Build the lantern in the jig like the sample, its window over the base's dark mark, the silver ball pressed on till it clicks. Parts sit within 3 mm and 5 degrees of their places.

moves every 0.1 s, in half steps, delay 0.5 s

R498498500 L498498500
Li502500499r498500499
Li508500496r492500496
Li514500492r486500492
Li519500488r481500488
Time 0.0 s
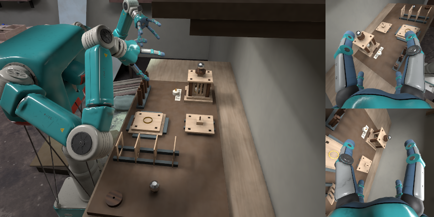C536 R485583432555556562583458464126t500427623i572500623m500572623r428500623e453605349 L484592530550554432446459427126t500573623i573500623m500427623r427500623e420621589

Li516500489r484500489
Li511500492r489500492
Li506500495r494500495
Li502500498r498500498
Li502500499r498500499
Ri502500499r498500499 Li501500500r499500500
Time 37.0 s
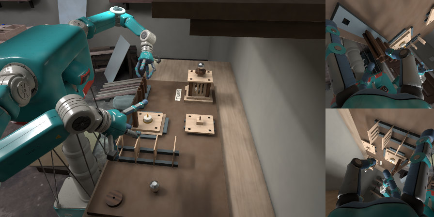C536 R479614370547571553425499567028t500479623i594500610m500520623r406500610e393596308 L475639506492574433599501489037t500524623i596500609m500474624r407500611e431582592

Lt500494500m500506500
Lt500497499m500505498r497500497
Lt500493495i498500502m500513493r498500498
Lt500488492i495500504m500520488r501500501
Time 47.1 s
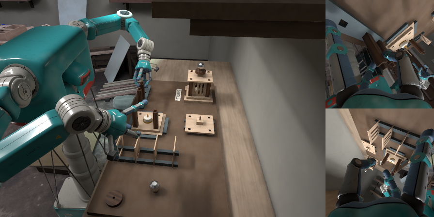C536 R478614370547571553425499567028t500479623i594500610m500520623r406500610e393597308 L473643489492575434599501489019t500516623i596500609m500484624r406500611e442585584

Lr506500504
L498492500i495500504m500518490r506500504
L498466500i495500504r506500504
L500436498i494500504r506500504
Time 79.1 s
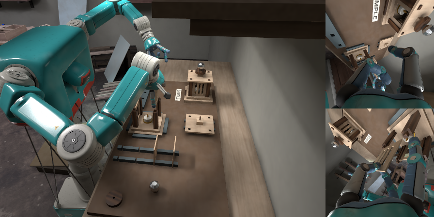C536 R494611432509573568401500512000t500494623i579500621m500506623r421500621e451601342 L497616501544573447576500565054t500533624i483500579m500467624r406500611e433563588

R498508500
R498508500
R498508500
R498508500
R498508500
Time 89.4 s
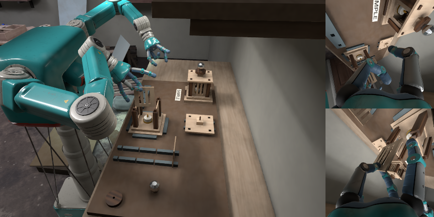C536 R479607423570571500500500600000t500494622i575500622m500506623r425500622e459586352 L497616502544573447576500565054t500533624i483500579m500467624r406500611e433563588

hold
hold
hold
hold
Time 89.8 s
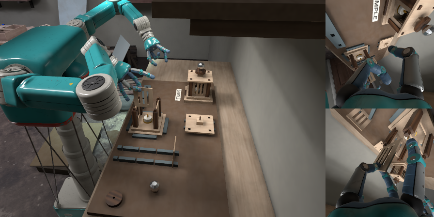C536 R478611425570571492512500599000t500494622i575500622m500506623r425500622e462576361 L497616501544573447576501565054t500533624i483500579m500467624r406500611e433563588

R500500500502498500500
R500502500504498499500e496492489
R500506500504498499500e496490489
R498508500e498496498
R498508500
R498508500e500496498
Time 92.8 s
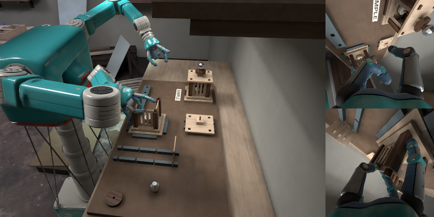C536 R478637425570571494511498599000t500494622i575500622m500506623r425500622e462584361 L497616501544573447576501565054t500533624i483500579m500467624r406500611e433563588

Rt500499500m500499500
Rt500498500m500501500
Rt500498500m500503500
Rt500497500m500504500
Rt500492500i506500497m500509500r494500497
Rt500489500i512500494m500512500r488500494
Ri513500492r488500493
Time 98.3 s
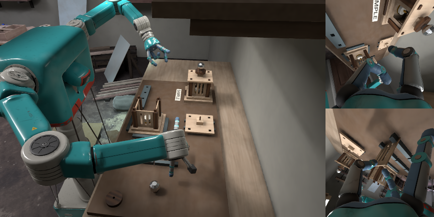C536 R511643380504574568401495512017t500485623i595500609m500515623r404500609e439595327 L497616501544573447576500565054t500533624i483500579m500467624r406500611e433563588

Rt500503498m500495497
R498498500t500507495i499500500m500489493r501500501
Rt500510492i496500503m500483488r504500503
Rt500511493i494500505r507500506
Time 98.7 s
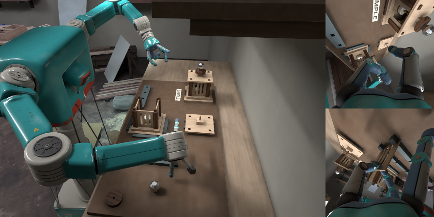C536 R511645381504574568401495512005t500491624i595500610m500510624r404500609e439597327 L497616501544573447576500565054t500533624i483500579m500467624r406500611e433563588

Rt500512493i495500504
Ri497500502m500484490r505500504
R498492500i497500502r505500504
R498466502
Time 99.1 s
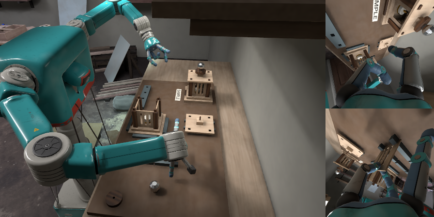C536 R511645381504574568401495512000t500494624i595500610m500507624r404500609e439597327 L497616501544573447576500565054t500533624i483500579m500467624r406500611e433563588

R499438504500504498500t500511493i497500502r503500502
R492420514500518498500e482456479
R486414523500530500500e472446473
R481414530502536500500i498500501r501500501e466444472
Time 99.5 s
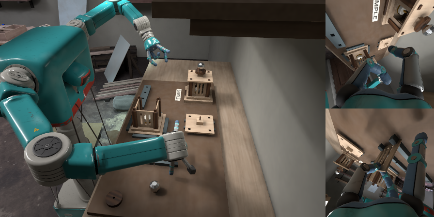C536 R511645381504574568401495512000t500494623i588500616m500506623r411500614e439597327 L497616501544573447576500565054t500533624i483500579m500467624r406500611e433563588

R480420532502538498500
R480422534500538498500
R479430537500540500500i498500501
R477436541502540500500
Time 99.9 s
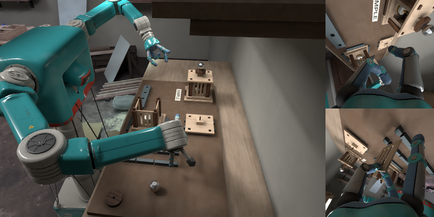C536 R511635383508574567402495518000t500494623i584500618m500506623r415500617e437591325 L497616501544573447576501565054t500533624i483500579m500467624r406500611e433563588

R476444545502538500500
R475454550500538500500i498500501
R472462554500540500500
R469470561500540500500
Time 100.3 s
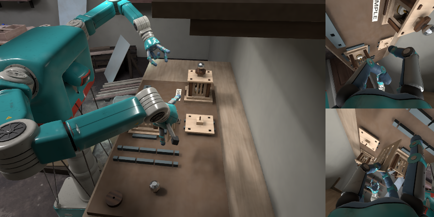C536 R508617389527574562410496544000t500494623i582500619m500506623r416500618e430579320 L497616501544573447576500565054t500533624i483500579m500467624r406500611e433563588

R468478565500540502500i498500501
R465488572500540500500
R465494574500540500500e563476561
R464496576502540500500e568472577
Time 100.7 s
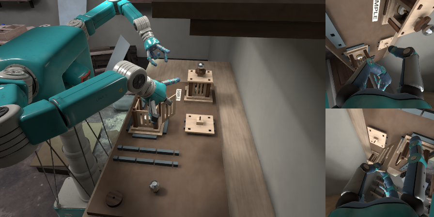C536 R503606399545573551427497568000t500494623i581500620m500506623r416500618e428570320 L497616501544573447576500565054t500533624i483500579m500467624r406500611e433563588

R464498576502540500500e571476592
R462500577500540500500
R462502577500540500500
R464506576500540498500
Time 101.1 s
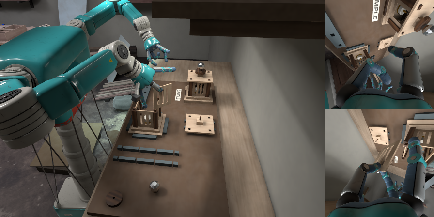C536 R497601413557574536449498586000t500494623i579500621m500506623r416500618e436565328 L497616501544573447576500565054t500533624i483500579m500467624r406500611e433563588

R465512574500538500500
R468520565500534500500
R472528554500528500500e514492603
R483532530500516500500e502486563
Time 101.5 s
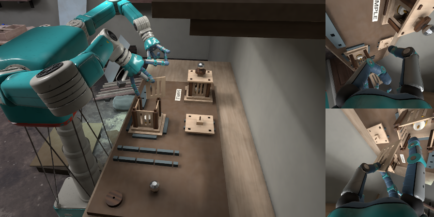C536 R490601429566573517476499597000t500494623i578500621m500506623r416500618e451559347 L497616501544573447576500565054t500533624i483500579m500467624r406500611e433563588

R494530509e501496524
R498518498
hold
hold
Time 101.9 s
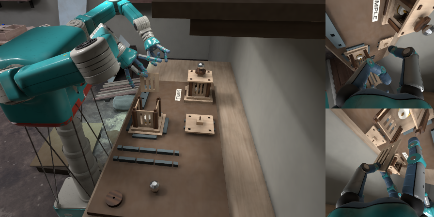C536 R483604444568573498504499600000t500494623i578500621m500506623r416500618e461557375 L497616502544573447576500565054t500533624i483500579m500467624r406500611e433563588

R498498500
hold
R500502500
R500506500500502500500
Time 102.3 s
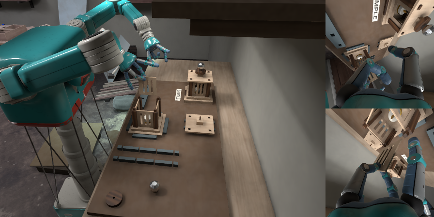C536 R481611448568573493511500599000t500494623i578500621m500506623r416500618e461555383 L497616501544573447576500565054t500533624i483500579m500467624r406500611e433563588

R498510500
R498510500
R498508500
R498508500
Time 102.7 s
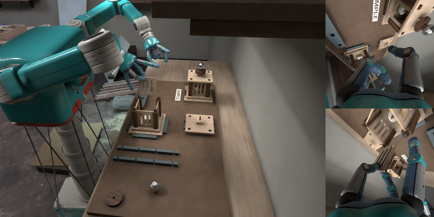C536 R481611448568573493511499599000t500494623i578500621m500506623r416500618e461556383 L497616501544573447576500565054t500533624i483500579m500467624r406500611e433563588

R498508500
R498508500
R498508498
R498510498
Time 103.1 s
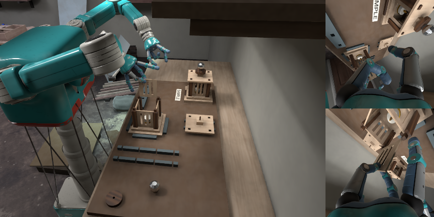C536 R481614448568573492512499599000t500494623i578500621m500506623r416500618e462557384 L497616501544573447576500565054t500533624i483500579m500467624r406500611e433563588

R498508500
hold
R498500500
hold
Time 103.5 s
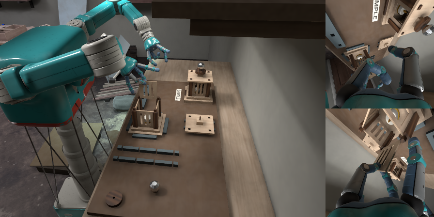C536 R481616448568573492512499599000t500494623i578500621m500506623r416500618e462558384 L497616501544573447576500565054t500533624i483500579m500467624r406500611e433563588

hold
R498516500
R500538500
R500550498
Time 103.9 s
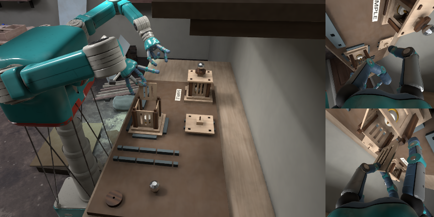C536 R481618448568573492512499599000t500494623i578500621m500506623r416500618e463560384 L497616501544573447576500565054t500533624i483500579m500467624r406500611e433563588

R498552498502500500500
R498550500
R498546500
R498532500500498500500
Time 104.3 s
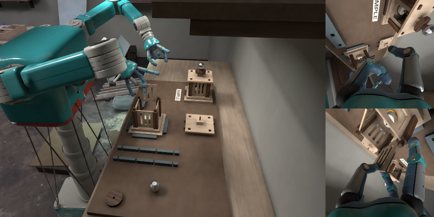C536 R481621448568573492512500599000t500494623i578500621m500506623r416500618e463561384 L497616501544573447576500565054t500533624i483500579m500467624r406500611e433563588

R498522500
R498516498
R498514498
R498508500
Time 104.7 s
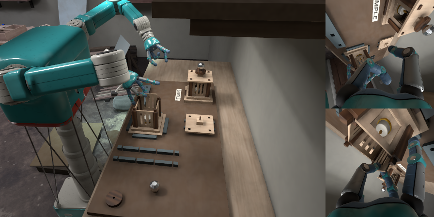C536 R481632448568573493512499599000t500494623i578500621m500506623r416500618e465568386 L497616501544573447576500565054t500533624i483500579m500467624r406500611e433563588

hold
hold
Rt500508496i499500500m500487493
Rt500503499m500496498
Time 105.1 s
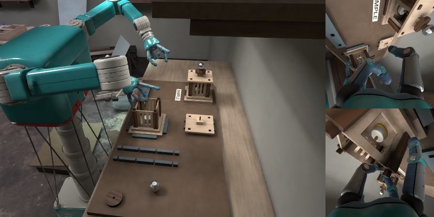C536 R481638447568573493511499599000t500494623i578500621m500506623r416500618e466572386 L497616501544573447576500565054t500533624i483500579m500467624r406500611e433563588

Rt500499500i501500500m500501500
R500498500t500498500i501500500m500502500
Rt500497499m500503499
Rt500496499m500504499
Rt500488500i508500495m500512500r494500496
Rt500480501i510500494m500519501r492500494
Rt500475501i510500493m500525501r494500496
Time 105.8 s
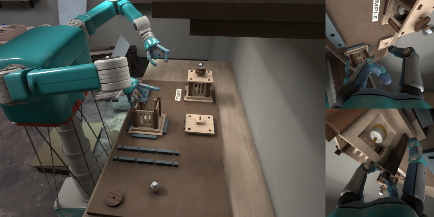C536 R481638448568573493511499599001t500494623i578500621m500508624r416500618e466573387 L497616501544573447576500565054t500533624i483500579m500467624r406500611e433563588

Rt500476500i509500494m500525500r492500494
Ri507500495
Ri507500494r494500495
Rt500497500r497500497
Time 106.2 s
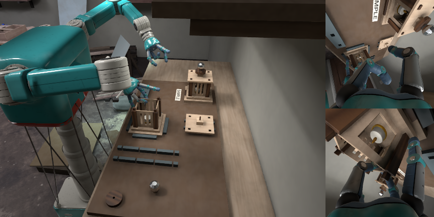C536 R481638448568573493511499599010t500488622i580500620m500512623r416500618e466573387 L497616501544573447576500565054t500533624i483500579m500467624r406500611e433563588

Ri503500497r497500497
Ri502500498 L499498496500498500500
Ri502500498 L510506478500492498500
R496494499 L522516455500486498500
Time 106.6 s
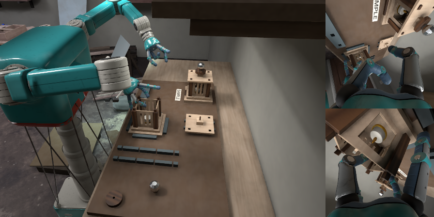C536 R481638448568573493511499599064t500461623i592500613m500538623r408500612e466573387 L497616501544573447576500565054t500533624i483500579m500467624r406500611e433563588

R485472499i502500498e496478503 L534524434500480498500
R477448496i502500498 L541530419500474498500
R489428476500496500500i502500498 L542532412500470498500
R509420449500490500500 L544532412500470498500
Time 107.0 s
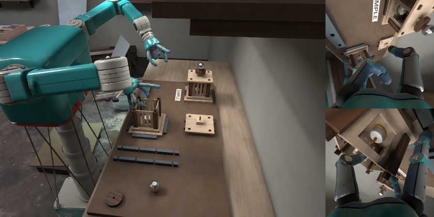C536 R481638448568573493511499599071t500458623i593500612m500542623r405500609e466573387 L497616501545573448576501565054t500533624i483500579m500467624r406500611e433563587

R523422430500488500500 L544532410500472498500
R526432422500488500500i504500497 L544532410498472498500
R523446410500486500500 L544534412498470498500
R517462401500486500500 L542534412500472498500
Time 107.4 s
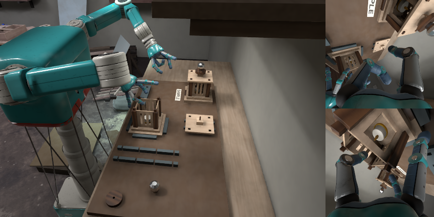C536 R478633447568573493511499599071t500458623i591500613m500542623r404500608e465569387 L505622488552572455566499575054t500533624i483500579m500467624r406500611e447567577

R512476394500486500500i503500497e422488372 L542532410500472498500
R508488393498488500500i503500497e413498378 L542532412499472496500
R505494391498488500500i503500497e400508385 L542534412499472496500
R503500391500488500500i502500498 L543534416500474498500
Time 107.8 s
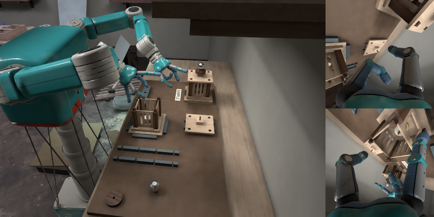C536 R482617434568573499503498600071t500458623i590500614m500542623r404500608e459559366 L515630469562571467548499588054t500533624i483500579m500467624r406500611e463576555

R499504390500488500500 L540536435500478498500
R495510391498486500500 L534538457500486498500
R488518396498486500500i504500496 L527534481
R483528401500488500500 L517524495
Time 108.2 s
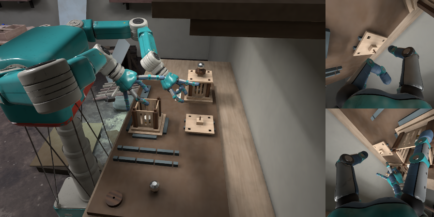C536 R486612412567574506492499600071t500458623i593500612m500542623r404500608e443557338 L525638450569570481528499596054t500533624i483500579m500467624r406500611e469585529

R481532412500490500500 L508512500
R480532427498490500500
R482526450498492500500
R488516470
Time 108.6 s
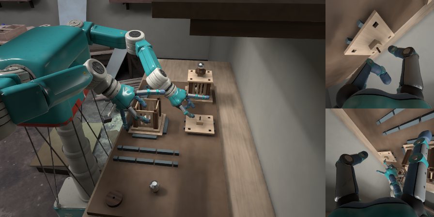C536 R486613388566574513482498598071t500458623i592500613m500542623r404500608e418560318 L534646436572569492512499599054t500533624i483500579m500467624r406500611e466593504

R495506485500498500500
hold
hold
hold
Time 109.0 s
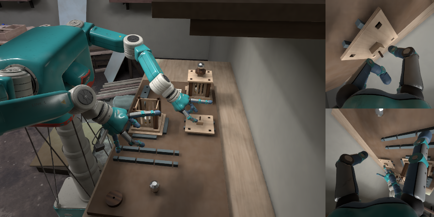C536 R482620369565574519474498597071t500458623i592500612m500542623r404500608e396562312 L537650435572569492512499599054t500533624i483500579m500467624r406500611e465595501

hold
hold
R498496502
hold
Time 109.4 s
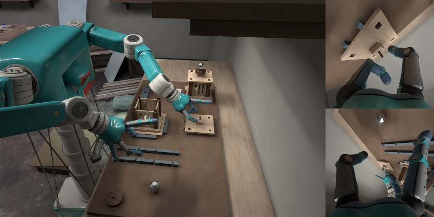C536 R481623365564574520472498596071t500458623i592500612m500542623r404500608e392562311 L537650435572569492512499599054t500533624i483500579m500467624r406500611e465595501

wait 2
Rt500498500i497500502m500502500r504500503
Ri492500506
Ri491500507
Ri480500511r501500501
Ri479500510
Ri479500509
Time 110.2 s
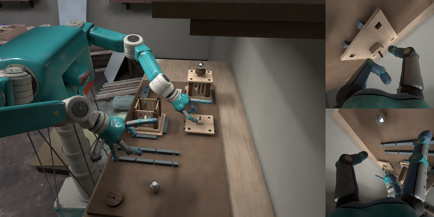C536 R481623365564574520472499596071t500458623i592500612m500542623r404500608e392562311 L537650435572569492512499599054t500533624i483500579m500467624r406500611e465595501

Ri478500507
Ri478500505
Ri477500503
Ri477500501
